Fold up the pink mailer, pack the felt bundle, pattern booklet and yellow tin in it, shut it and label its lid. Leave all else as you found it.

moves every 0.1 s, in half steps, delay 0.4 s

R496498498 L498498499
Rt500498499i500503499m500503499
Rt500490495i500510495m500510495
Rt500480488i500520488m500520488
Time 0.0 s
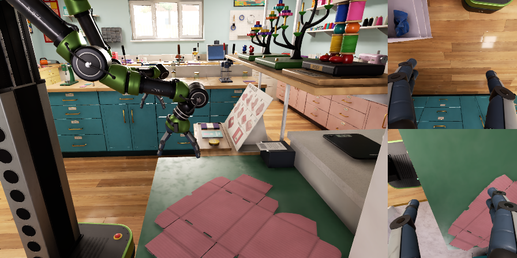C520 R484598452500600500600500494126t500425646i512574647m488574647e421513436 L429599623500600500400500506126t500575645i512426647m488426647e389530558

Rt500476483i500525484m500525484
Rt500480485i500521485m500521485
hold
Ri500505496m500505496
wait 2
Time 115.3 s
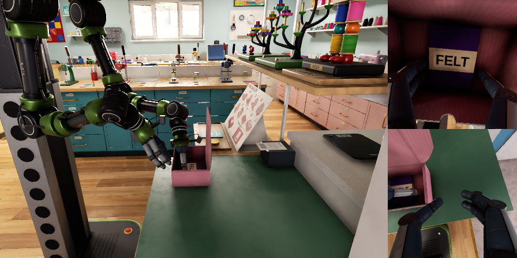C520 R476589420556582488496489401034t500474645i512525646m488525646e367561441 L490622464514599503504502400100t500561645i512444647m488443647e408557526

Lt500486502i500509501m500516502
hold
Lt500492500i500504500
Lt500498500i500499500m500504500
L499492502i500497500
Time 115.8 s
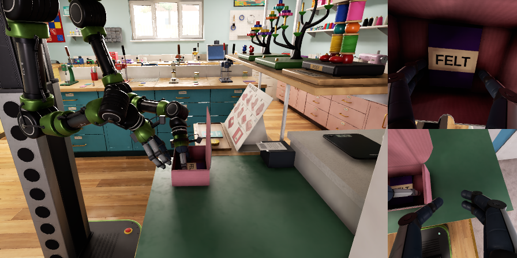C520 R476589420556582488496489401034t500474645i512525646m488525646e367561441 L490622465514599502504501400100t500559646i512445647m488438647e408557526

L497466501t500504500i500495500m500499500
L495428504500500496500t500508500i500492500m500494500
L488386510497502487500t500510499i500491499m500492499
L479376528497502483500
L473398549497500483500
L473432580498500486500m500499500
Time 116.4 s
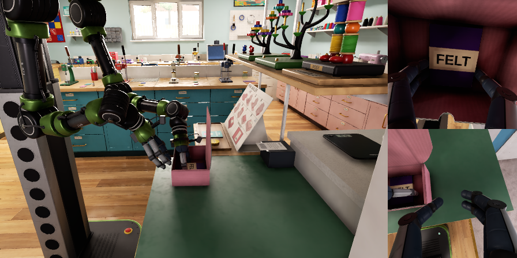C520 R476589420556582488496489401034t500474645i512525646m488525646e367561441 L490621465514599502504502400087t500552646i512448648m488447647e408557526

L477464616
L482482646
L490490661
L495494664
L502496660
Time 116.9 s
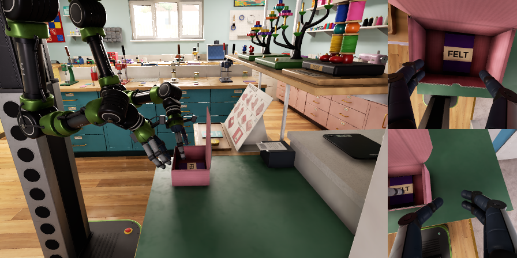C520 R476589420556582489496489401034t500474645i512525646m488525646e367561441 L487601470523597501503500400105t500561645i512439647m488439646e400560531

L507498654
L513500650
L527502646
L547508636504500502500
L567512628
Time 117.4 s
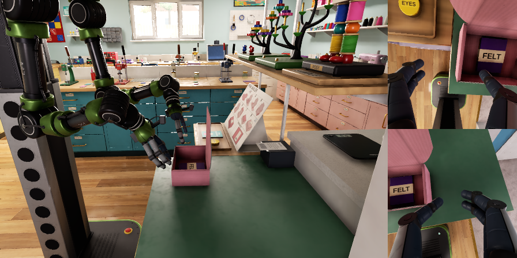C520 R476589420556582489496489401034t500474645i512525646m488525646e367561441 L485599500525597500503499400105t500562645i512439647m488439647e390563541

L581516622
L585518620504498502500
L588518619
L585518615
L581516611502500501500
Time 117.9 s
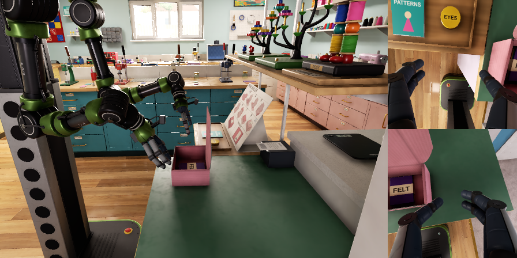C520 R476589420556582488496489401034t500474645i512525646m488525646e367561441 L492600528524597501503500400105t500562645i512439647m488439647e393562544

L566512594
L548508569502500501500
L527504540
hold
hold
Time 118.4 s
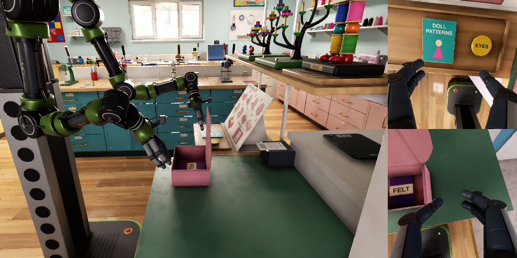C520 R476589420556582488496489401034t500474645i512525646m488525646e367561441 L509604551523597502503501400105t500562645i512439647m488439647e411557550

hold
hold
hold
hold
hold
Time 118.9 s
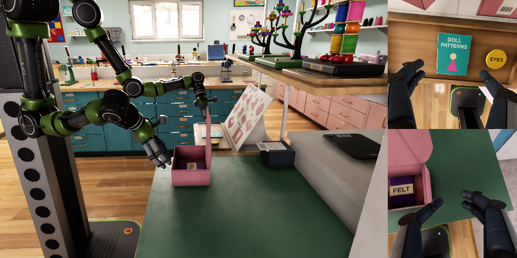C520 R476589420556582488496489401034t500474645i512525646m488525646e367561441 L515605560522597502503502400105t500562645i512439647m488439647e419554554

L499498497
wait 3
L505534498499500511500
L511566496500500522500
L513584497499500529500
L511580496500500527500
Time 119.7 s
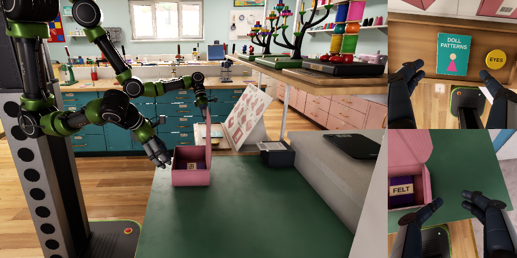C520 R476589420556582488496489401034t500474645i512525646m488525646e367561441 L515605560522597502503502400105t500562645i512439647m488439647e419554554

L505564498499500520500
L499548497500500513500
L496528498500500509500
hold
L496508500
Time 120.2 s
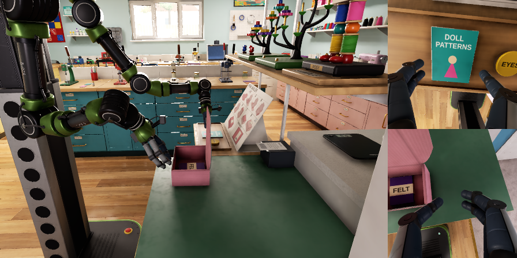C520 R477589420556582488496489401034t500474645i512525646m488525646e367561441 L517617559508600502503502400105t500562645i512439647m488439647e428549556

hold
hold
Lt500501500
Lt500495500i500504500m500505500
Lt500487500i500512500m500513500
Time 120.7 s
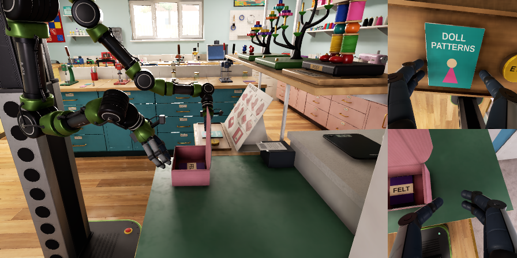C520 R476589420556582488496489401034t500474645i512525646m488525646e367561441 L518621559503600501503501400105t500562645i512439647m488439646e433545557

Li500512500
Lt500497501i500501500m500503501
Lt500490501i500506500m500507501
Lt500484501i500510501m500512501
Lt500479499i500515500m500516500
hold
Lt500481499i500515499
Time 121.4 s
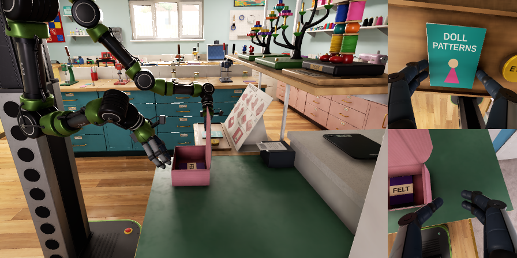C520 R476589420556582488496489401034t500474645i512525646m488525646e367561441 L518621559503600501503501400091t500555645i512448646m488446646e434545557

Lm500514501
Lt500483500i500515500
hold
Lt500484500i500514500m500512500
L496506500501500498500
L495490502500500496500t500485500
L495466502501500489500i500513500
L490432502502500479500
L483402498502500470500t500486500m500511500
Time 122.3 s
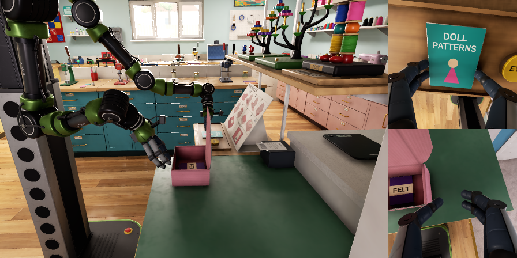C520 R476589420556582488496489401034t500474645i512525646m488525646e367561441 L518621559503600502503501400085t500551645i512449646m488449646e434545557

L460408486501500471500
L436428472
L402452446498500490500
L375466423
L352476398497500496500
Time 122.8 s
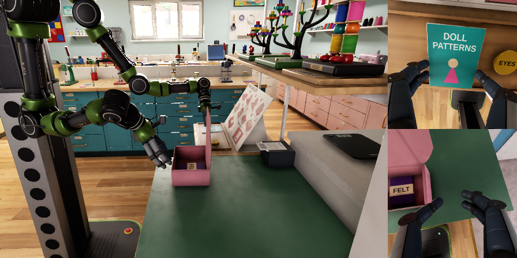C520 R477589420556582488496489401034t500474645i512525646m488525646e367561441 L517612559514599502503502400085t500551645i512449646m488449646e426550555

L345480381
L357484367
L382486361499500497500
L421490359
L456492357
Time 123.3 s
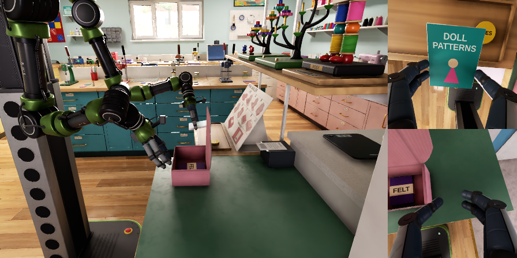C520 R477589420556582488496489401034t500474645i512525646m488525646e367561441 L496603547521598502503501400085t500551645i512449646m488449646e403560549

L484496351
L497496342
L504498338
L507496335
L514498336
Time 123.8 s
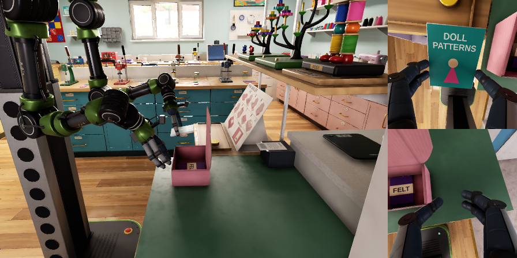C520 R476589420556582488496489401034t500474645i512525646m488525646e367561441 L478601519522597502504501400085t500551645i512449646m488449646e380563544

L525496340
L539498352496500498500
L548498370497500496500
L542498405
L529498438
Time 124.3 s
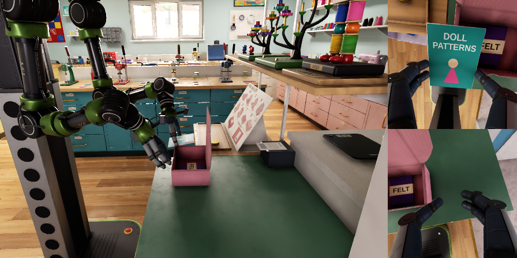C520 R476589420556582488496489401034t500474645i512525646m488525646e367561441 L479600488522597502504501400085t500551645i512449646m488449646e388563540

hold
L505496489
hold
hold
L499498502499500497500
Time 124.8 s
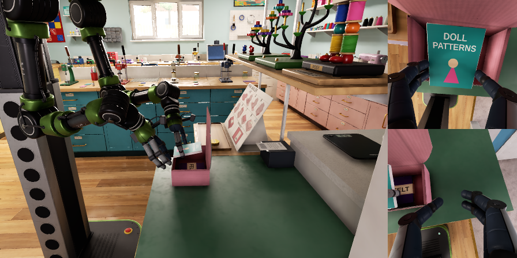C520 R477589420556582488496489401034t500474645i512525646m488525646e367561441 L487601466523597501504501400085t500551645i512449646m488449646e401560530

hold
hold
hold
hold
hold
hold
